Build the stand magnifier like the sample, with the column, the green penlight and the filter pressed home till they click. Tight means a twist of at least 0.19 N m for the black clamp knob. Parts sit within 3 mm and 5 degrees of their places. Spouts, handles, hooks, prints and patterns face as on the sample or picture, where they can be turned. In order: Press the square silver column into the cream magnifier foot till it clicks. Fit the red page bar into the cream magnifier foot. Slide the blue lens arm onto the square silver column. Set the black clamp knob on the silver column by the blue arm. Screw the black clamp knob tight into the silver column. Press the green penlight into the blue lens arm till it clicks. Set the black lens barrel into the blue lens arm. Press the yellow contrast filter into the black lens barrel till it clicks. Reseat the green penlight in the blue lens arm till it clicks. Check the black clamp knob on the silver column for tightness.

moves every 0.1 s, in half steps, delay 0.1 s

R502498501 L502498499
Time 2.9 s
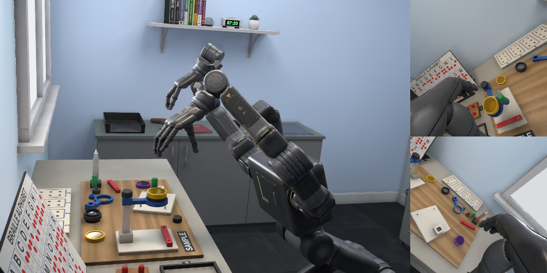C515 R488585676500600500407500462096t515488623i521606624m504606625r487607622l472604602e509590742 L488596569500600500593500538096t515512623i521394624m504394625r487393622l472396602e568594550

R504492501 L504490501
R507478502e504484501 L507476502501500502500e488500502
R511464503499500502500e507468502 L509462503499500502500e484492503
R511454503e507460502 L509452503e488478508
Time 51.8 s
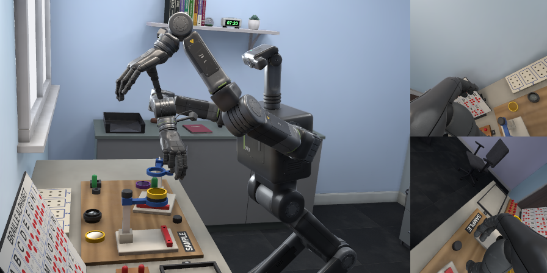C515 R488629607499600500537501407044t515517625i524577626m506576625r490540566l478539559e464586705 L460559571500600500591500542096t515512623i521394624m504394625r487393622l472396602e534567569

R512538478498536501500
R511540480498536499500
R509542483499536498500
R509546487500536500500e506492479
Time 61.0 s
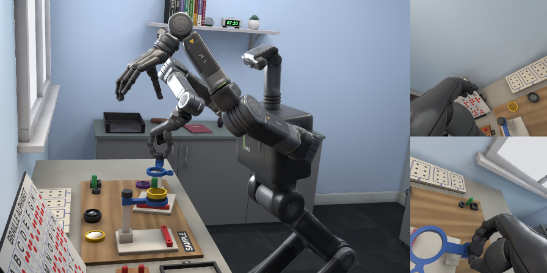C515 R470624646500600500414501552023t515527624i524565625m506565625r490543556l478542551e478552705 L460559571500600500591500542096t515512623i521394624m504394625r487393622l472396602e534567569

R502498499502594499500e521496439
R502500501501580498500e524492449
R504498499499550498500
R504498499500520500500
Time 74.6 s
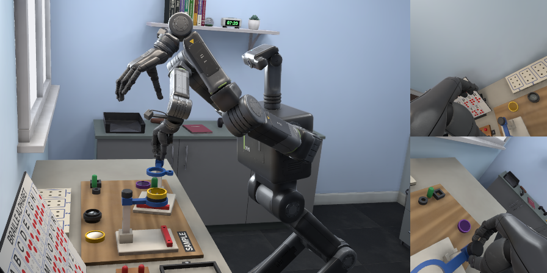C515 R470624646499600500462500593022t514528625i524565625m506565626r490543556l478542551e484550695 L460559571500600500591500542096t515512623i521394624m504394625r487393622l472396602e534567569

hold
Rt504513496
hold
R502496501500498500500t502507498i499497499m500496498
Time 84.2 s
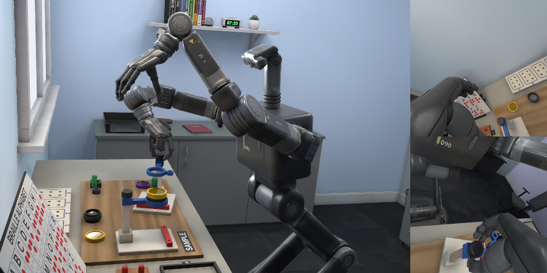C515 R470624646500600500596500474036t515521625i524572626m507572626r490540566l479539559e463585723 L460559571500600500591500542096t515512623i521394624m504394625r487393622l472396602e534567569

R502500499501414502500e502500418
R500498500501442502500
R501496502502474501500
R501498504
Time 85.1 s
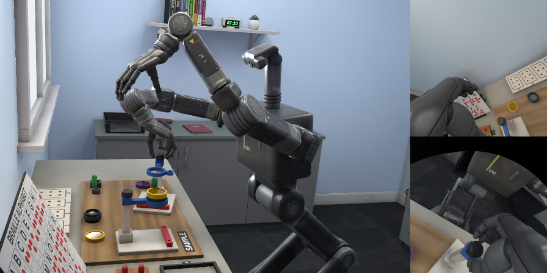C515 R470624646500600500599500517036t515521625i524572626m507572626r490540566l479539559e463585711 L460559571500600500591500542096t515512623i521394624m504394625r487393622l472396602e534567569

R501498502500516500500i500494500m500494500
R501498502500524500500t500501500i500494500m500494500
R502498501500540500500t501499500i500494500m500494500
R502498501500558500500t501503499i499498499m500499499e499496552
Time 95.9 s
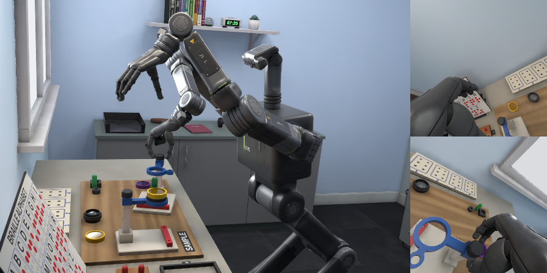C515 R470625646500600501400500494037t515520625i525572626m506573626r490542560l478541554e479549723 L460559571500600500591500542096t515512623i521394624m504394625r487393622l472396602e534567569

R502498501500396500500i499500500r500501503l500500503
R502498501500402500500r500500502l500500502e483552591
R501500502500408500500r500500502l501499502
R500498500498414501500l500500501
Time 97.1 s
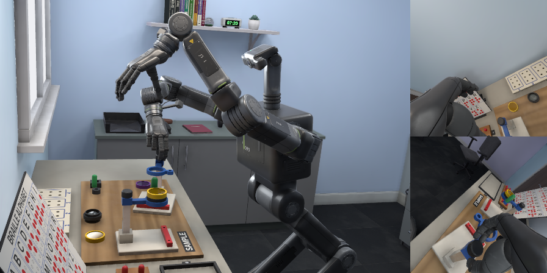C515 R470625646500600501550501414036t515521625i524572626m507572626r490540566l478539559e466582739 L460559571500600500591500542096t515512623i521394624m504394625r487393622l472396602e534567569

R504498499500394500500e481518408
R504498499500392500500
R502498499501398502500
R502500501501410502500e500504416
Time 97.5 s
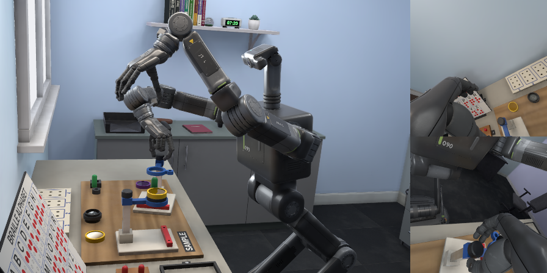C515 R470625646501600500597499475036t515521625i524572626m507572626r490540566l478539559e463586720 L460559571500600500591500542096t515512623i521394624m504394625r487393622l472396602e534567569

R502498501501430502500
R502496501501462502500
hold
hold
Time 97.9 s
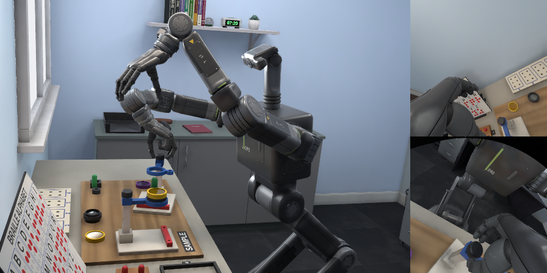C515 R470624646500600500599500517036t515521625i524572626m507572626r490540566l478539559e463586712 L460559571500600500591500542096t515512623i521394624m504394625r487393622l472396602e534567569

hold
R500500500500504500500t500504500i500494500m500495500
R500500500500508500500t500505500i500493500m500494500
R501498502500514500500t500505500i500493500m500494500
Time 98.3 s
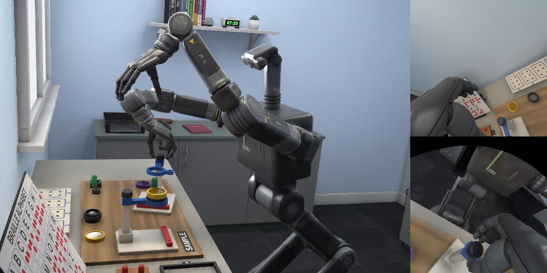C515 R470625646500600500599500515031t515523625i524569626m507569626r490540566l478539559e463586712 L460559571500600500591500542096t515512623i521394624m504394625r487393622l472396602e534567569

R502498501501524502500t500505500i500493500m500494500
R502498501501542502500t499500500i500493500m500494500e499496538
R501498502500558500500t500505499i500496499m500497499r500500499
R501498502498578501500t502516496i499493497m499494497r500500497l501500498e502496575
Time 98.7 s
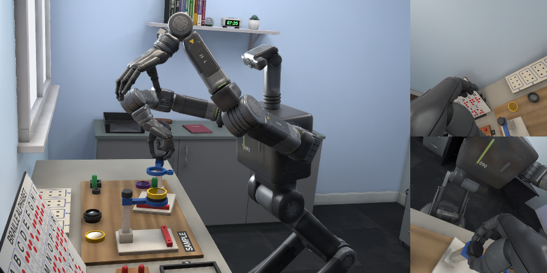C515 R470625646499600500600501491024t514525625i524563627m507565627r490540566l478539559e463586719 L460559571500600500591500542096t515512623i521394624m504394625r487393622l472396602e534567569

R501498502498596501500t504526492i498489495m499489494
R501498502498602501500t504527491i498487495m499487494r500500497l501500497e515480592
R501498502498604501500t505527491i497486496m499486494r500500497
R501496502498602501500t505526491i497486495r500500497l500500498
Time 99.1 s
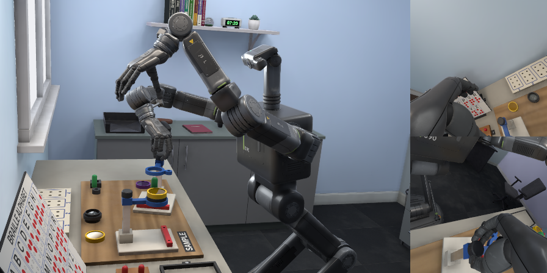C515 R470625646499600501570501429021t514528624i525563625m506565625r490540563l479539557e465582738 L460558571500600500591500542096t515512623i521394624m504394625r487393622l472396602e534567569

R501496502498600499500r500500497l500500498e529458560
R501496502498592501500t506525491i497485495r500500497l500501498e533436540
R499496502500586500500
R498496501498574501500t511525491m500484493r500501498l500501498
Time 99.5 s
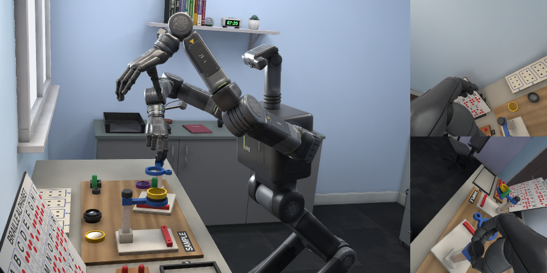C515 R471625646500600501506501400021t510528624i524563626m506566626r490540559l479540554e472571748 L460559571500600500591500542096t515512623i521394624m504394625r487393622l472396602e534567569

R499496502499552502500e518458499
R499496502501536502500
R501498502500488500500t512526491r499501498l500501498
hold
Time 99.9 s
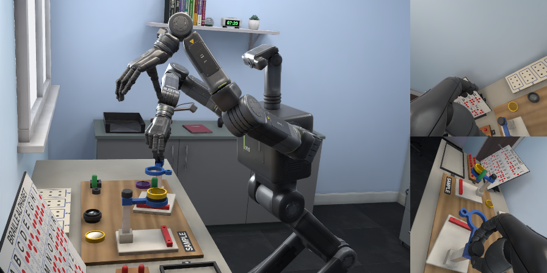C515 R471625646500600500475500403021t510528624i524562626m508566626r490541558l479541552e473567748 L460559571500600500591500542096t515512623i521394624m504394625r487393622l472396602e534567569

hold
R502498501t511526491m498485494r500502499
hold
R502500501500506500500
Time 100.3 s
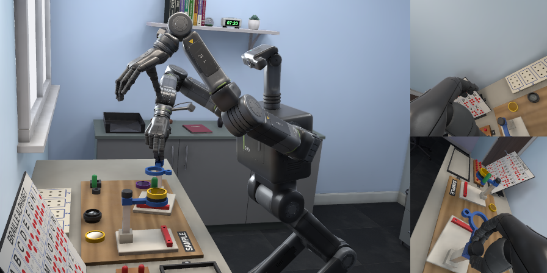C515 R470625646501600499484500401021t512528624i524562626m507565626r490542556l478542551e473568748 L460559571500600500591500542096t515512623i521394624m504394625r487393622l472396602e534567569

R502502501502520501500t512527491
R502502501502530501500
R502502501501534502500
R499502502501532502500
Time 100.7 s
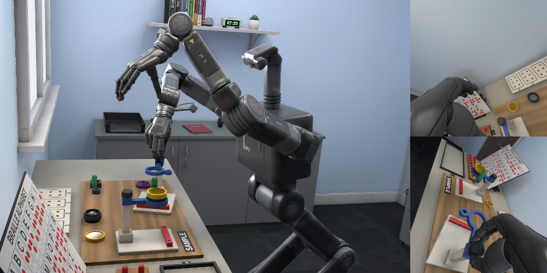C515 R471625646500600500470500405020t515528624i524561625m506565626r490543556l478542551e474564747 L460559571500600500591500542096t515512623i521394624m504394625r487393622l472396602e534567569

R499502502502530499500
R497502503502522499500
R497502505500512500500
Rt512527490i498490496m499483493
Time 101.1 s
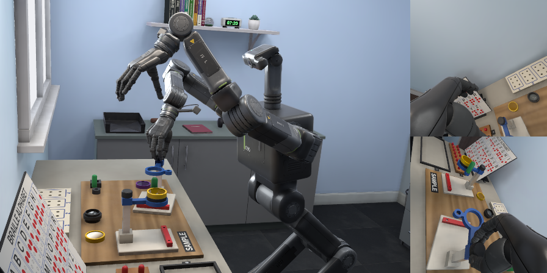C515 R471625645500600500455500411020t514528624i524559625m507566626r490543556l478542551e475562745 L460559571500600500591500542096t515512623i521394624m504394625r487393622l472396602e534567569

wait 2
R497500505t507515496i498494498m498490497
R497498505t500501500i499499500m499499500
Rt500499500i500501500m500501500
Rt501498500i500501500m500501500
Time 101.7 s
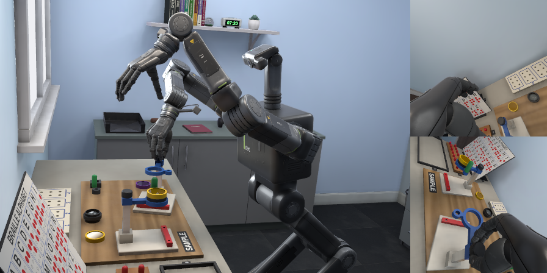C515 R471625645500600500454500411022t513527625i524561626m507567626r490543556l478542551e475562745 L460559571500600500591500542096t515512623i521394624m504394625r487393622l472396602e534567569

R497496505t501498500i499501500m500501500
R497490503502502501500t501498500i499502500m500502500
R499476502t501494500i500510499m500507499r500499502l500499501
R495466504t501493500i499514499m499508499r500498506l501498505
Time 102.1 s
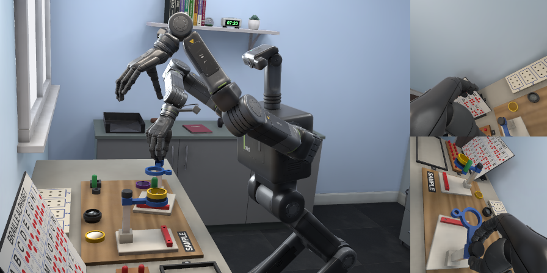C515 R470624646500600501453501412028t514524624i524565626m507570626r490543556l478542551e476561745 L460559571500600500591500542096t515512623i521394624m504394625r487393622l472396602e534567569

R465472508m499505499r500499505l500499504e503500511
R431490513i500504500m499501500r500499503l501498504e495516512
R410506514500502500500i500499500r500500502l500499504e488528510
R403518517m500499500r500500502l501499504e485534507
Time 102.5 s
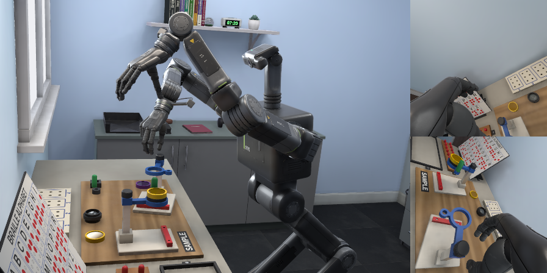C515 R460620648500600501453501412043t515518624i524577625m506576625r490541561l479539556e475563747 L460559571500600500591500542096t515512623i521394624m504394625r487393622l472396602e534567569

R403524517r500500502e484536501
R405524518500502500500r500500502e484532496
R409524517r500500502e484528490
R407526516r500500502
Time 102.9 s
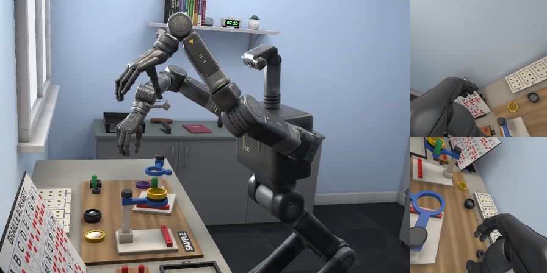C515 R438625651501600501452501412043t515518624i524576625m506575625r490541564l479539559e471570747 L460559571500600500591500542096t515512623i521394624m504394625r487393622l472396602e534567569

R408532515499502502500
R410536514r500499501
R419546514
R431554513500502500500
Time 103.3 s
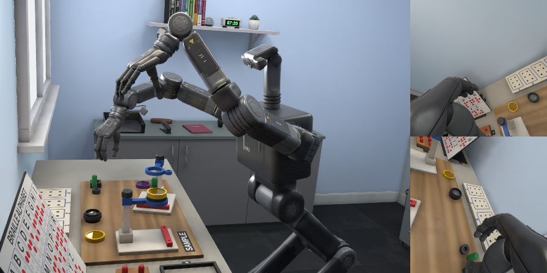C515 R418633654500600500451500413043t515518624i524576625m506575625r490540566l479539559e467579742 L460559571500600500591500542096t515512623i521394624m504394625r487393622l472396602e534567569

R458552506e487528477
R484542503
R498522501
hold
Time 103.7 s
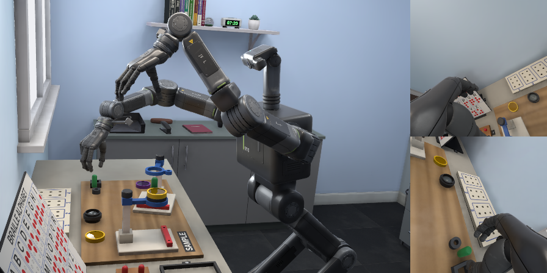C515 R409644655501600500450501413043t515518624i524576625m506575625r490540566l479539559e465584739 L460559571500600500591500542096t515512623i521394624m504394625r487393622l472396602e534567569

hold
hold
hold
hold
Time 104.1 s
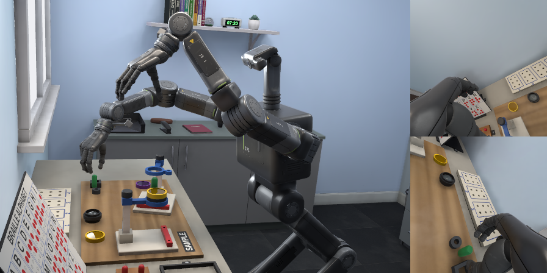C515 R409644655500600500450500413043t515518624i524576625m506575625r490540566l479539559e465584739 L460559571500600500591500542096t515512623i521394624m504394625r487393622l472396602e534567569

R504498499
hold
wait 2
R501508496t500505500i500496500m500495500
R500520494
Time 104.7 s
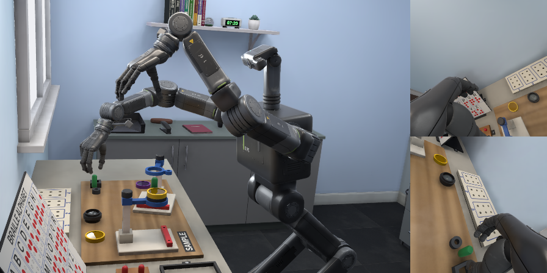C515 R409645655500600500450500413041t515519624i524575625m506574625r490540566l479539559e465585739 L460559571500600500591500542096t515512623i521394624m504394625r487393622l472396602e534567569

R501530496t500505500i500496500m500496500
R500532500501500502500i500499500
R502530501t501508499i500497500m500496499r500500499l500501499
R502522499t500501499i500500501m500499499r500501500l500501500
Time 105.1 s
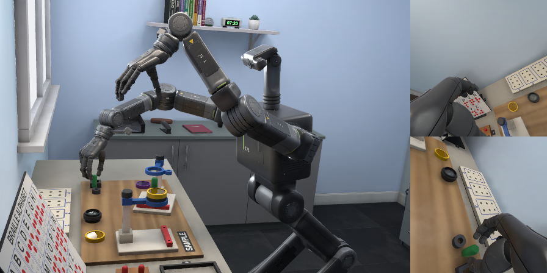C515 R409652654500600501450500413030t515525624i524571625m506569625r490540566l479539559e464588738 L460559571500600500591500542096t515512623i521394624m504394625r487393622l472396602e534567569

R502512501t500499500i500499500m500501500
Rm500502501r500500501l500500501
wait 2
Rt500505500i500496500m500494500
R502498499
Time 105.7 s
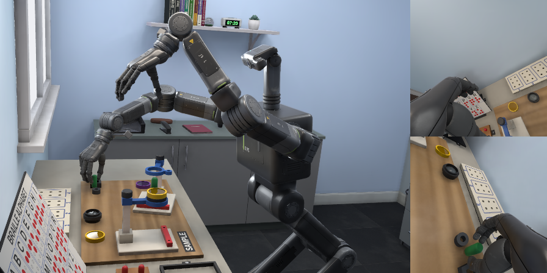C515 R409654655500600501450500413031t515524624i524570625m506570626r490540566l479539560e464589738 L460559571500600500591500542096t515512623i521394624m504394625r487393622l472396602e534567569

Rt500505500i500496500m500494499
Rt500504500i500496500m500494500
Rt500504500i500496500m500495500
Rt500504500i500496500m500495500
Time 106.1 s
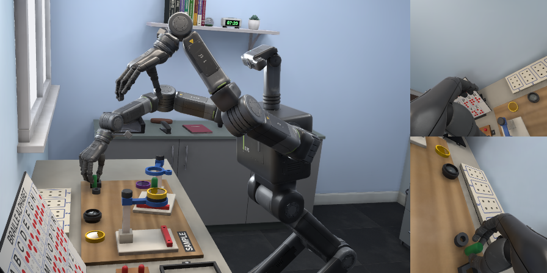C515 R409654655500600501450500413017t515531624i524564625m506562625r490540566l479539560e464589738 L460559571500600500591500542096t515512623i521394624m504394625r487393622l472396602e534567569

Rt500504500i500496500m500494500
Rt500499500i500496500m500499500
Rt500502499i500499500m500498499
R502496499t500507498i500499499m500497498r500500499l500500499
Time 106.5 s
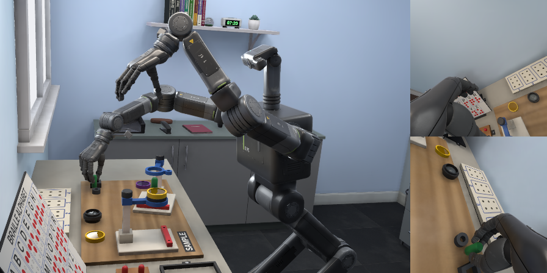C515 R409654654500600501450500413014t515531625i524560626m506559626r490540566l479539560e464589738 L460559571500600500591500542096t515512623i521394624m504394625r487393622l472396602e534567569

R504480499t501512497i499498499m500495498r500500497l500500497
R508460498t500510497l501500497
R528444489500504500500t500508498i499497499r500500497e507464504
R554436478500508500500r500500497l501501498e512446505
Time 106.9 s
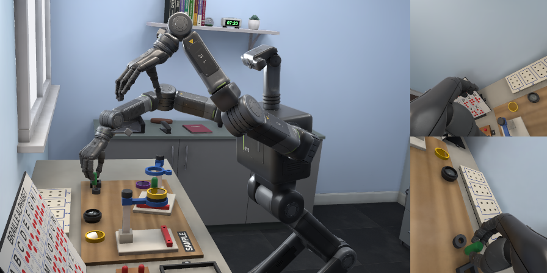C515 R410649654500600501450500413012t516533624i523561625m507559626r490540564l479539557e465585739 L460559571500600500591500542096t515512623i521394624m504394625r487393622l472396602e534567569

R572438470500510500500i500496499r500500497l500500498e515440502
R579446466500510500500t500509498r500500497l500500498
R583450464500510500500t500510497i499495498m499494497r500500497l500500498
R583454464499510498500t500512496l500501498
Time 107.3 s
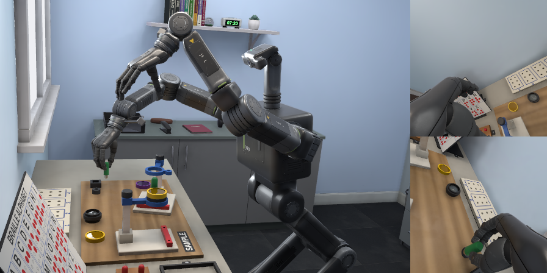C515 R425637648499600500444500417012t516533624i524561625m507559626r490540560l479540554e468572739 L460559571500600500591500542096t515512623i521394624m504394625r487393622l472396602e534567569

R583454464499510498500r500501498l500501498
R583454464500510500500l500501498e516452476
R583454464500510500500t500511497r499501498e519448471
R585454464500510500500e519450467
